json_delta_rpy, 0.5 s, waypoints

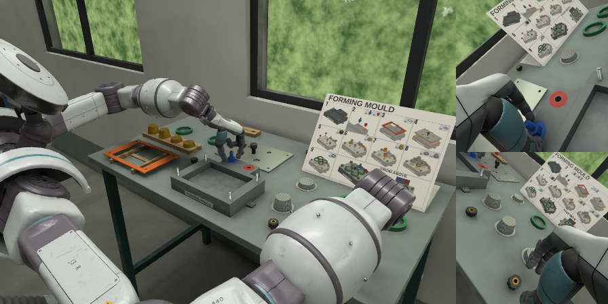R 653 -648 937, 0 0 -100, 86 51 0, 41, tips 21 27 153, 33 89 154, 9 89 154. L 761 -69 933, 2 0 -100, -95 32 -2, 17, tips 21 -31 154, 23 -84 155, 9 -54 90. Base. Camera 37 -964 1511, 56 70 -44, 78 -63 -3

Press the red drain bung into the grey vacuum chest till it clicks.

{"right": {"position": {"x": -0.1, "y": -0.1, "z": 0.1}, "thumb": {"thumb_x": 0.1, "thumb_y": -0.4, "thumb_z": 0.1}, "index": {"index_x": 0.1, "index_y": 0.2, "index_z": 0.0}, "middle": {"middle_x": 0.0, "middle_y": 0.2, "middle_z": 0.1}}, "left": {"position": {"x": 17.5, "y": 18.6, "z": 63.7}, "rotation": {"roll": 0.3, "pitch": 0.3, "yaw": 0.0}, "grip": 0.17, "thumb": {"thumb_x": 0.0, "thumb_y": 1.6, "thumb_z": 0.1}, "index": {"index_x": 0.0, "index_y": -1.6, "index_z": 0.0}, "middle": {"middle_x": 0.0, "middle_y": -0.7, "middle_z": 3.7}}}
